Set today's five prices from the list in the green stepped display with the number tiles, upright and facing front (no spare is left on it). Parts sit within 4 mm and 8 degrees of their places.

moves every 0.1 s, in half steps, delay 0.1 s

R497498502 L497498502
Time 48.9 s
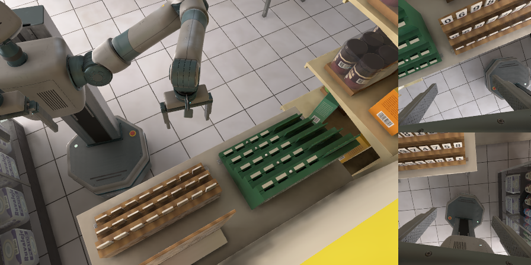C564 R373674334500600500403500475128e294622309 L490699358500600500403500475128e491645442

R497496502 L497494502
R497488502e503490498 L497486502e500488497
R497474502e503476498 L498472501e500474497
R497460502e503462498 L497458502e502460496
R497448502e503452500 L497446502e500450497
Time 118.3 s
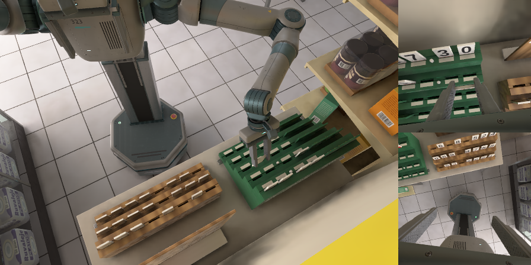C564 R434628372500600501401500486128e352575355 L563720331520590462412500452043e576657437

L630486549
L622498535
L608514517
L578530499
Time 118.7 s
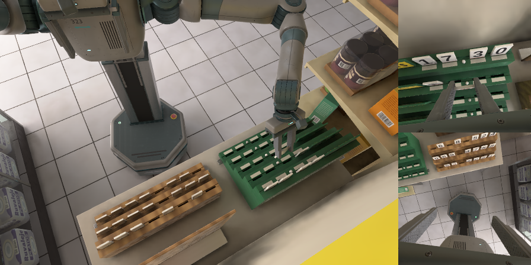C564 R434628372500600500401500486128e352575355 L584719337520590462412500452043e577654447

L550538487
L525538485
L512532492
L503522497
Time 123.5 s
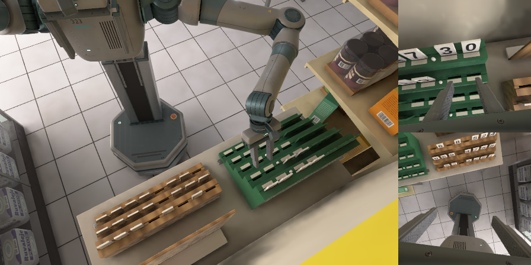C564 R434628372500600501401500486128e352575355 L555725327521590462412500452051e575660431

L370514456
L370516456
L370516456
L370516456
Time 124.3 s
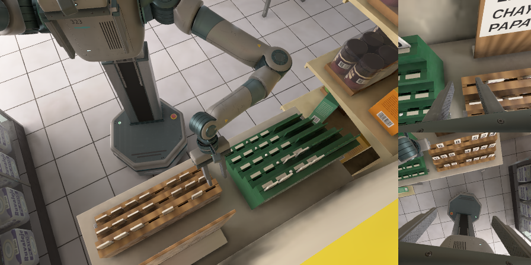C564 R434628372500600500401500486128e352575356 L512731312521590462412500452051e560671395

L403528459
L432528467
L457524474
L479516486
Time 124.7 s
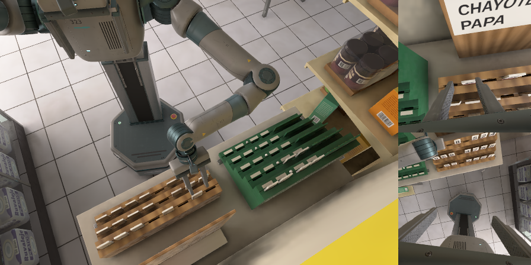C564 R434628372500600501401500486128e352575356 L499736306521590462412500452051e551676384

hold
L496500498
hold
hold
hold
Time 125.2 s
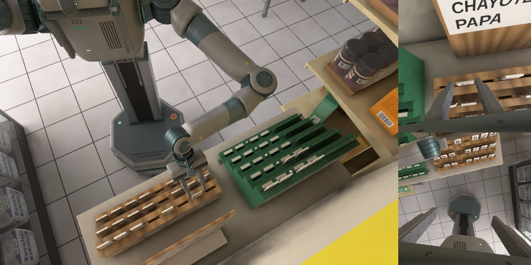C564 R434628372500600500401500486128e352575356 L498737305521590462412500452051e550677383

hold
L500514497
L503532492
L506544489
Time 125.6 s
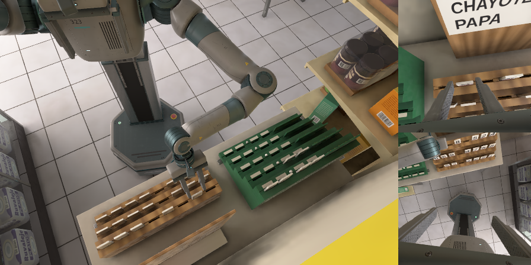C564 R434628372500600500401500486128e352575356 L498739304521590462412500452051e550678383

L506546489
L503534492
L502522496
hold
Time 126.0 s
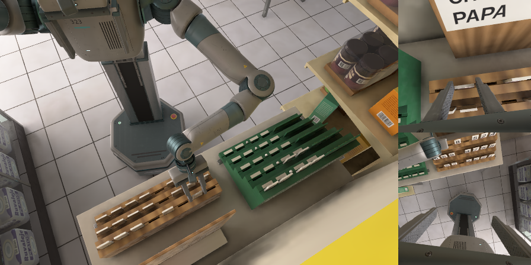C564 R434628372500600501401500486128e352575356 L500746302521590462412500452051e549681384

hold
hold
L499498501500500500484
hold
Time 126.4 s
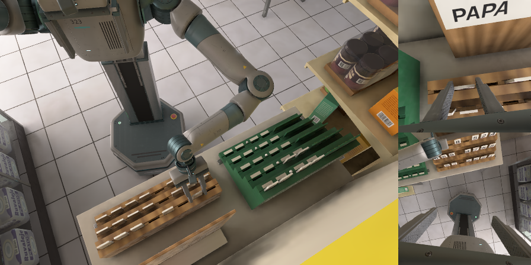C564 R434628372500600500401500486128e352575356 L500747302521590462412500452051e549681384

hold
hold
L499496501500500500490
L499490501500500500490
L499480501e502486496
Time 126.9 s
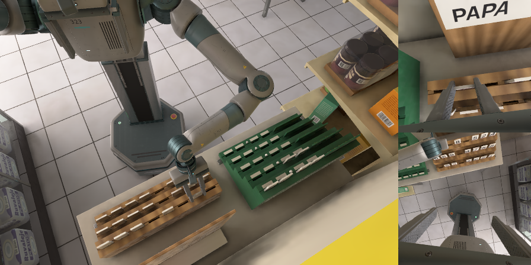C564 R434628372500600501401500486128e352575356 L500747302521590462412500452043e549681384

L497468503
L497458506
L495442513
L499426523
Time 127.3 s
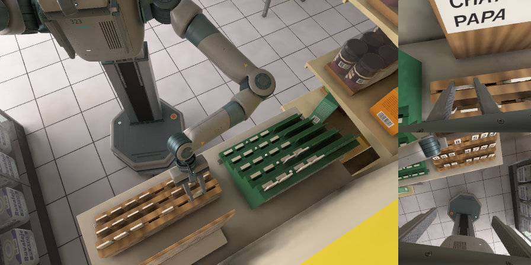C564 R434628372500600501401500486128e352575355 L500741302520590462412500452043e550678384

L517420539
L539424551
L575440556e559458568
L604456554e567460588
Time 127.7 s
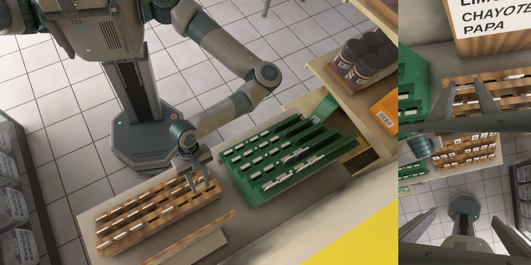C564 R434628372500600501401500486128e352575355 L505729309521590462412500452043e556671390

L624468549e568462601
L630472547e562468606
L631474545e556468609
L630474544e549466607
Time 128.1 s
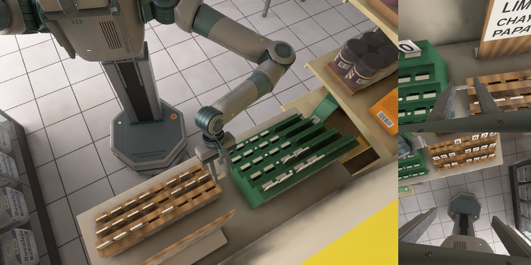C564 R434628372500600501401500486128e352575355 L527724317520590462412500452043e567665408

L631474542
L631474542
L634476542
L633480541499500499500
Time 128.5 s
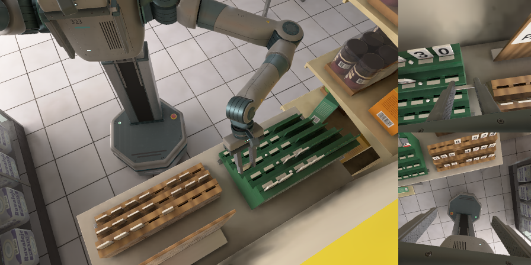C564 R434628372500600501401500486128e352575355 L549720324520590462412499452043e574660425

L623494528
L608508512
L579526495
L552536485
